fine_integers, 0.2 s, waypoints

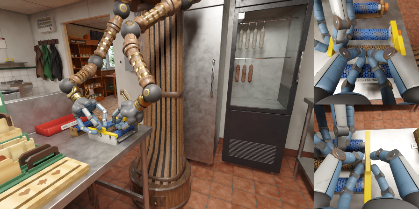R 677 -23 73, 7 71 -70, 66 -56 -50, 32, tips 0 -24 179, 24 0 179, 1 27 179, -23 -1 178. L 595 28 67, -8 -76 -64, -75 -38 54, 7, tips 0 16 179, 17 1 179, 5 -10 176, -11 6 177. Base. Camera 1252 544 390, -88 -39 -26, -40 92 -3
67736,-2341,7311,-22461,-8138,-4277,3183,0,-2405,17863,2429,4,17914,89,2738,17943,-2295,-52,17846,59471,2782,6724,20713,-9814,3596,713,0,1629,17929,1666,105,17925,488,-1045,17619,-1129,554,17667,0,0,0

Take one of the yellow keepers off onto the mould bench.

67777,-2251,7198,-22460,-8128,-4254,2590,0,-1747,17865,2429,4,17814,42,2763,17914,-1607,10,17893,59389,2851,5851,20774,-9779,3638,1431,0,1543,17891,1603,16,17898,-68,-1804,17997,-1883,-83,17965,34,-15,6
